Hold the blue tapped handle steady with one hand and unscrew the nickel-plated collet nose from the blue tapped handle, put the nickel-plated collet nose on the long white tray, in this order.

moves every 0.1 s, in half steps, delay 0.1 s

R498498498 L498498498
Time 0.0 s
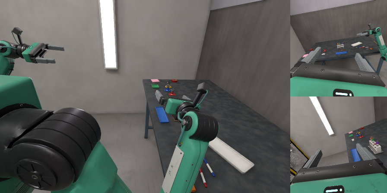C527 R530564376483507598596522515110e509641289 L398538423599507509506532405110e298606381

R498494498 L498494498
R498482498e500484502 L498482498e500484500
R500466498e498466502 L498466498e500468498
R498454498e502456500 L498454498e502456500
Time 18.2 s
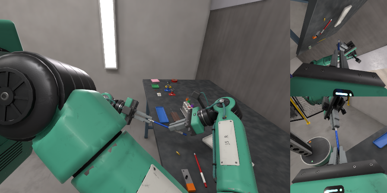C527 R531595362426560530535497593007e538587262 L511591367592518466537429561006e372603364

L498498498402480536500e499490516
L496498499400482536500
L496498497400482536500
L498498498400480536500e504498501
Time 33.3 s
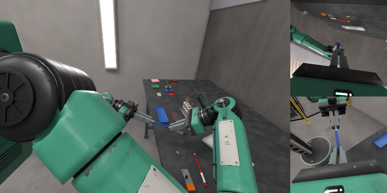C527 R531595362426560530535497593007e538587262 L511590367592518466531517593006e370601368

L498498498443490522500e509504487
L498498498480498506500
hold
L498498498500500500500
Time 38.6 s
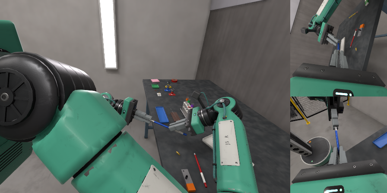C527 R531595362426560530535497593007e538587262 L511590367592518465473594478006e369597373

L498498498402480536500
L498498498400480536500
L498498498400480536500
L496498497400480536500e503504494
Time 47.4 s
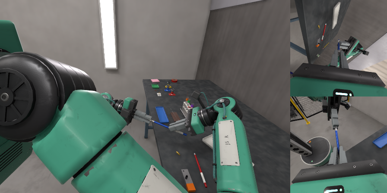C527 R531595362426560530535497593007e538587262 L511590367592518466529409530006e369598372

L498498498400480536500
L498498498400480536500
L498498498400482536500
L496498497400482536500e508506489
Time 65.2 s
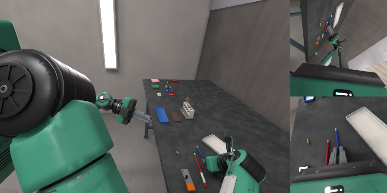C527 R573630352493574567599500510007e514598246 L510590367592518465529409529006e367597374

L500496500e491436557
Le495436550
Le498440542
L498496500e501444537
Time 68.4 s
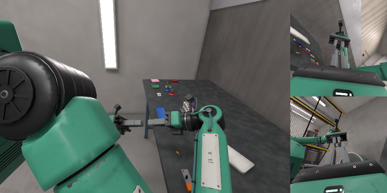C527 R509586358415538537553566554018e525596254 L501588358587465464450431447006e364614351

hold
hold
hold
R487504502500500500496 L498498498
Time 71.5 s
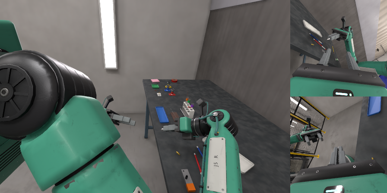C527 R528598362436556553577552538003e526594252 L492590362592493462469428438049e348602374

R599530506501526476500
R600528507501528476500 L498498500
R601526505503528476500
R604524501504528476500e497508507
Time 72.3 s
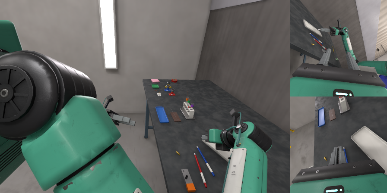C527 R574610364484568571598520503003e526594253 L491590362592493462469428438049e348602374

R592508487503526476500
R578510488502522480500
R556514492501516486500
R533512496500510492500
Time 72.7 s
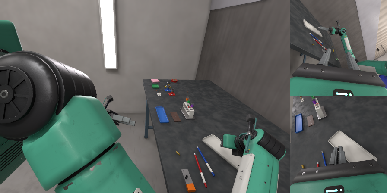C527 R595613361509568573599504485003e527594254 L491590362592493462469428438049e348602374

hold
hold
hold
R498498500
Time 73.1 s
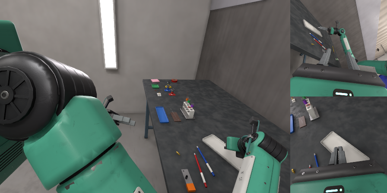C527 R599615361514568572598500480003e527594255 L492590362592493462469428438049e348602374

R500500500
R503512507
R506526513
R506534513
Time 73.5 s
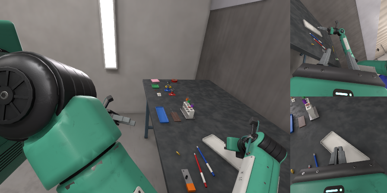C527 R600616362514568572598500480003e527595256 L491590362592493462469428438049e348602374

R504536511e496514522
R503530507
R501524504
R500518502
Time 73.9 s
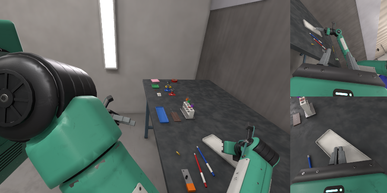C527 R601624364514568572598500480003e527597260 L492590362592493462469428438049e348602374

R500512500
hold
hold
R498500500
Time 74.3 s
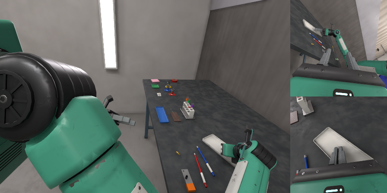C527 R601627365514567573598500480003e526598261 L491590362592493462469428438049e348602374

hold
R498500500500500500510
hold
hold
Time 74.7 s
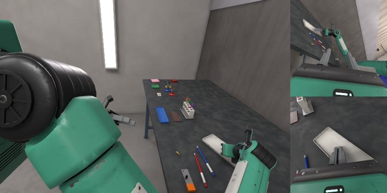C527 R601627365514567573598500480010e526598261 L491590362592493462469428438049e348602374

hold
R496492497
R497476493
R498456489
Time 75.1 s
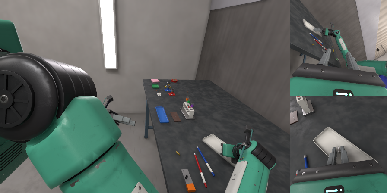C527 R601627365514567572598500480013e526598261 L492590362592493462469428438049e348602374

R495432481
R491418470
R489414461e505480472
R490418455500500500537e501482474
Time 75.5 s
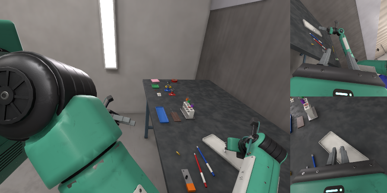C527 R601614361514567572598500480013e528594256 L492590362592493462469428438049e348602374

R491432460e500484478
R492448468e501488484
R495472483
hold
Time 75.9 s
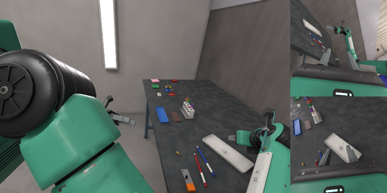C527 R599599353514567573598500480050e527591250 L491590362592493462469428438049e348602373

hold
hold
hold
hold
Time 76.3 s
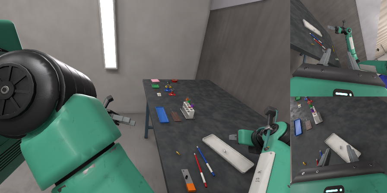C527 R599599352514567572598500480050e528590250 L492590362592493462469428438049e348602374

hold
hold
hold
hold
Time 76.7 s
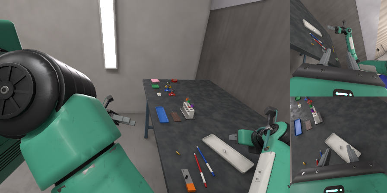C527 R599598352514567573598500480050e528590250 L492590362592493462469428438049e348602374

hold
hold
hold
hold
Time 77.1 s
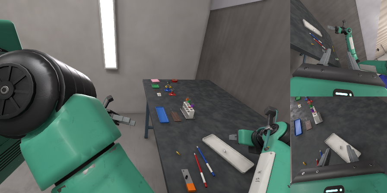C527 R599598352514567573598500480050e528590250 L492590362592493462469428438049e348602374

done
